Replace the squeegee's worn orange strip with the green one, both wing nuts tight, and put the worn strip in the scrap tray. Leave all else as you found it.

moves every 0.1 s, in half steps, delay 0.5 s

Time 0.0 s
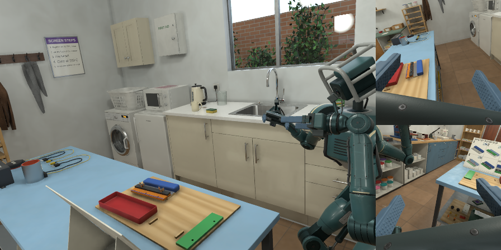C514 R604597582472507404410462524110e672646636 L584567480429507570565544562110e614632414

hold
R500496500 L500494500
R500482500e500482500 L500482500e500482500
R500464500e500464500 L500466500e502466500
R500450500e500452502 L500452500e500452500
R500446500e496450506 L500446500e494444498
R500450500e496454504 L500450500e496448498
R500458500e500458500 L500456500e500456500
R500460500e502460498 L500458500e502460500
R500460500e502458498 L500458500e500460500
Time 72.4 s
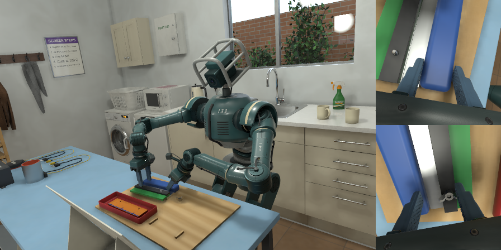C514 R433637534501600500449501414049e427585609 L465641529448577537558500582045e548607458

R513500451
R513502464
hold
hold
hold
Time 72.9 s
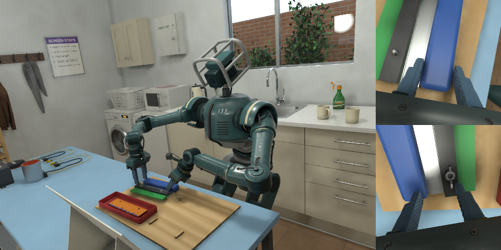C514 R428637539500600500449500414050e427585614 L465641529448577537558500581045e548606458

R497510500500510500480
R497516500500518500460
R497514500500516500460
R497506500500506500460
hold
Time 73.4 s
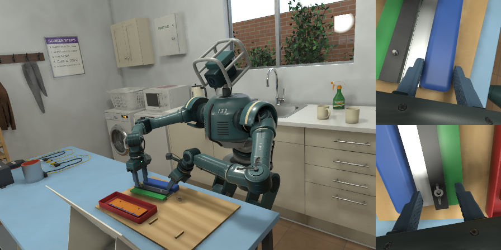C514 R430637532500600500449500414050e427585608 L465641529448577537558500581045e548606458

R500500500
hold
R501500498500506500500
R501500498500538500500
R501500498500574500500
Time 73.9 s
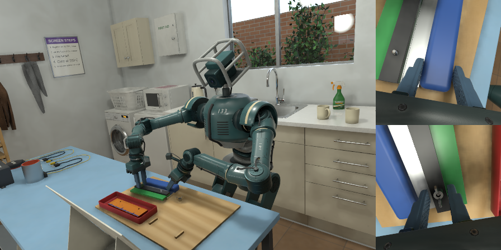C514 R429639532500600500441500419023e428586608 L465641529448577537558500581045e548606458

R500500500500592500500
R500500500500596500500
R500500500500596500500
R500500497499596502500
R498500499499596502500
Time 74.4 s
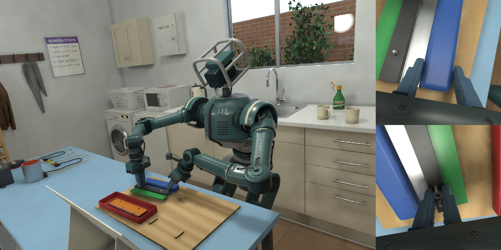C514 R429639533500600500433500426013e428586608 L465641529448577537558500581045e548606458

R498500499500598500500
R498500499500596500500
R498500499500596500500e500500500
R500500500500596500500
R500500500500598500500
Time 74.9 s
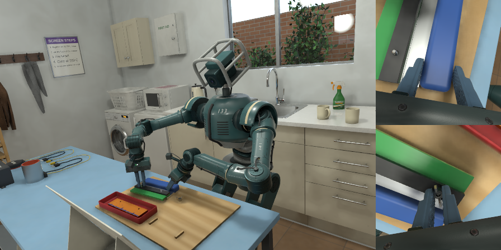C514 R429639533500600500400500500013e428588608 L465641529448577537558500581045e548606458

R500500500500598500500
R500500500500594500500
R500500500500574500500
R498500499500552500500
R498500499500540500500
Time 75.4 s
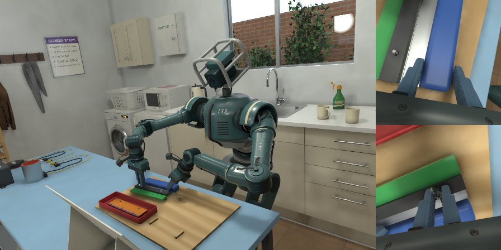C514 R429639532500600500435500576012e428589608 L465641529448577537558500581045e548607458

R498500499500538500500
R500500500500496500500 L500500500500500500500
hold
hold
hold
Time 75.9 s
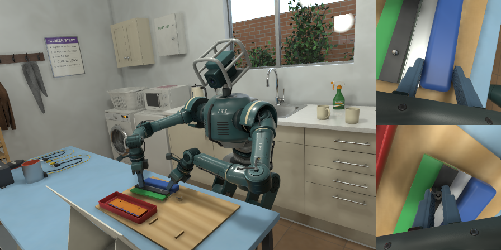C514 R429639533500600500496500600012e428591608 L465641529448577538559500581045e548606458

hold
R500500500500498500518 L500500500500500500514
hold
hold
hold
hold
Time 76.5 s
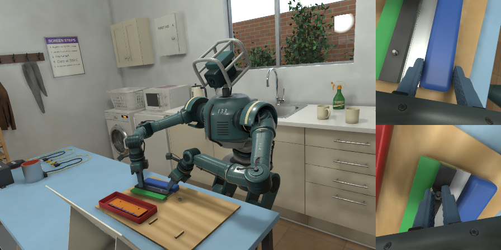C514 R429639533500600500501500600012e428591608 L465641529448577538559500581045e548606458

hold
R500500500 L500498500
R500484500500486500500 L500482500
R500466500500468500500 L500460497501498498500
R499462507500448500500 L504452488497488490500
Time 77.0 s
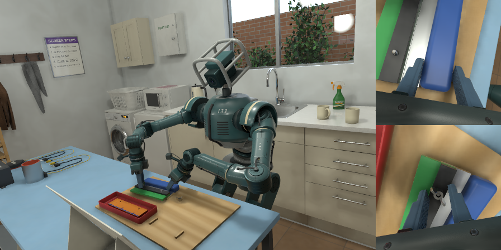C514 R429639533500600500500500600030e428591608 L465641529448577538559500581049e548606458

R500474513500434500529 L508456473494476478471
R499484517500422500500 L512474461493466469500
R498488519500414500500 L516490454493458464500
R500490520498410499500 L518502451492456461500
R498492522496412499500 L520504452492456461500
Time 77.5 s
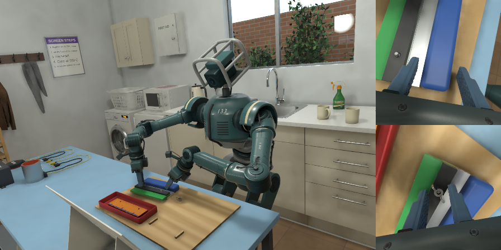C514 R429636533500600500490500600030e428589608 L465637529448577537558499581059e548605457

R500494520490414500500 L520504452491456460500
R501496518486416499500 L520502455491458460500
R502500517481422495500 L522502456491458463500
R502500514475426493500 L521504458491458463500
R503502515470430489500 L515518468494468472500
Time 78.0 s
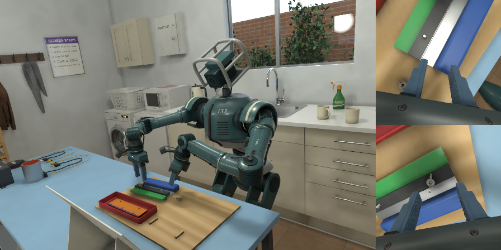C514 R429631537500600499428500570058e427586612 L468631519462591519530493595030e541597457

R505502517466432488500 L509530482497482485500
R505504517463434486500 L506528492498494493500
R508502516461432485500
R506502518461432485500
R508502519463434486500
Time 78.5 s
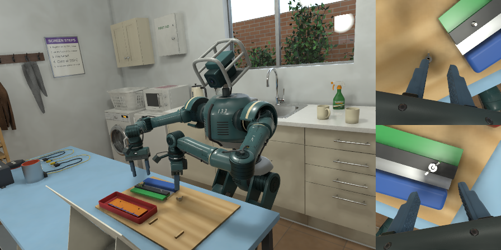C514 R429630541507599486400507503059e427587623 L474633507493600502489497599030e535592459

R506502518467440487500
R505502517471448488500
R504502511481466492500
hold
R502500501
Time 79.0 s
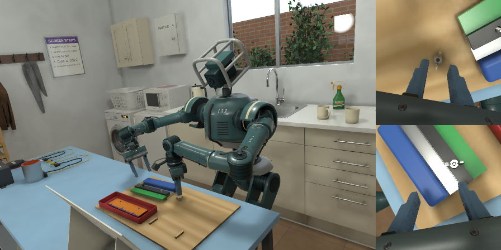C514 R431631546533588467418509443059e431592636 L475637505500600500481500598030e534593460

hold
hold
hold
hold
R502500501
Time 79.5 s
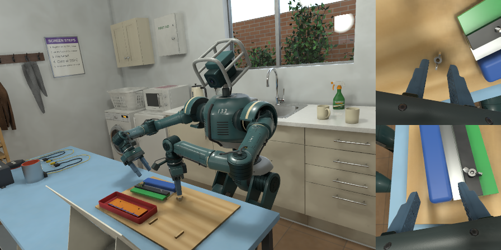C514 R432631549553577465445500416059e432596638 L475637505500600500481500598030e534593460

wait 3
R507512495 L500512500
R515522491500502500500 L500524500500498500500
R519532489 L501532498
R519536489500502500500 L501530498
R515536491 L498526499
R511528493 L500522500
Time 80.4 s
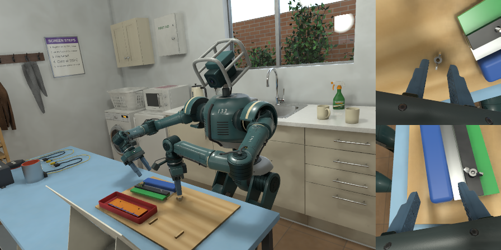C514 R432631549553578465445500417059e432596638 L475637505500600500481500598030e534593460

R505516497 L500514500
hold
hold
R500500500500500500472 L500500500500500500477
hold
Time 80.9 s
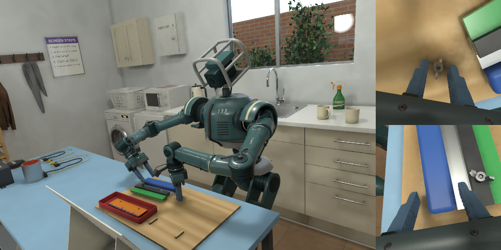C514 R436639547552578465444500417059e433599637 L475644505500600500480500598030e535596460

hold
hold
R500502500 L500498500
R500506500 L500482500
R500512500 L499464502
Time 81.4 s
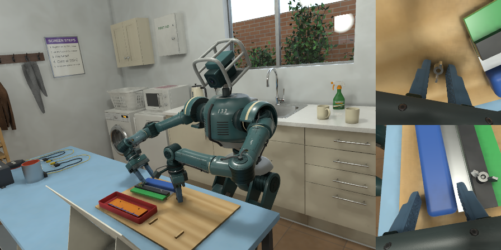C514 R437641547552578465444500417051e433600637 L475646505500600500480500598020e535597460

L495446503
L488436509
L467444523500502500500
L446464539e440458532
L435484548500504500500e436460539
